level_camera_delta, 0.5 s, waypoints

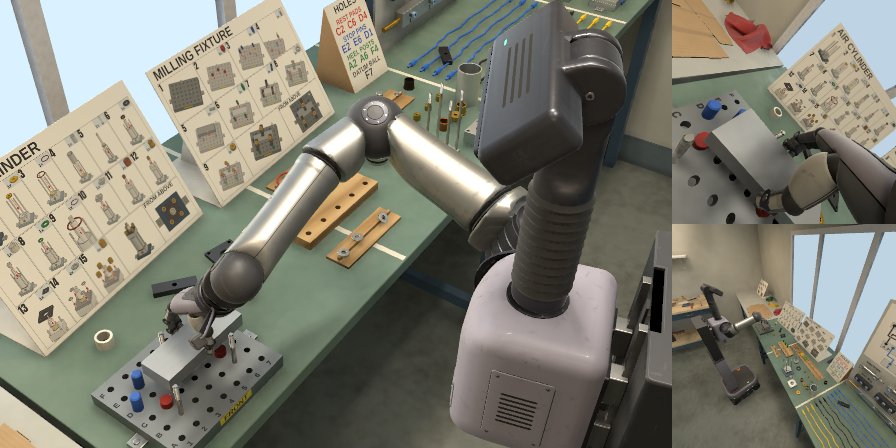R -224 897 786, 0 100 0, -82 0 58, 52, tips 12 7 105, 20 71 105, 5 71 105, -8 36 47. Base. Camera 1819, 0 65 76, 100 1 0

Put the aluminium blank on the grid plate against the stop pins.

R498521503500501500485t502535492i498481497m500483496r500500500
